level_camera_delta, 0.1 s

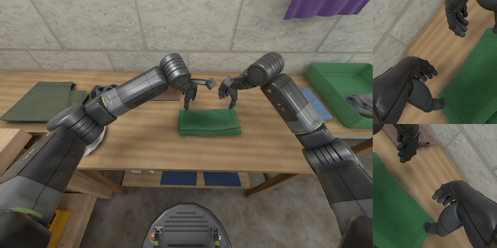R 173 422 429, 3 100 -6, -36 6 93, 56, tips 15 11 124, 21 82 125, 4 82 125, -12 83 122, -28 85 109. L 13 422 421, -2 100 -6, -33 -6 -94, 56, tips 15 -11 125, 21 -82 126, 4 -82 125, -12 -83 121, -28 -85 110. Base. Head 0 46. Camera 1273, 0 81 59, 100 0 0

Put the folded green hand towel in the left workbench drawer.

R500523501499500500501t500500500i500500500m500500500r500500500l500500500 L501524501499500500500t500500500i500500500m500500500r500500500l500500500 B500500500 E499500
